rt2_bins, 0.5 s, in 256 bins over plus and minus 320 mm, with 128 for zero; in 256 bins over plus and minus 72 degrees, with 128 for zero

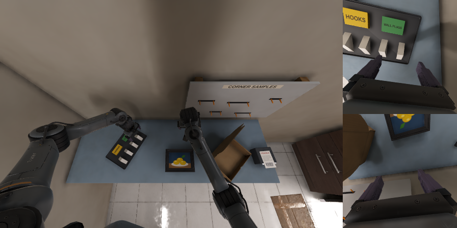R 500 -16 321, 15 -10 -98, -21 97 -13, 94. L 424 357 114, 0 0 -100, 97 -23 0, 94. Base. Head 15 63. Camera 221 17 1008, 44 12 -89, 26 -96 0

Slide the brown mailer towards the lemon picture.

0 161 93 112 89 120 201 0 128 128 128 128 128 128 0 128 128 128 128 128
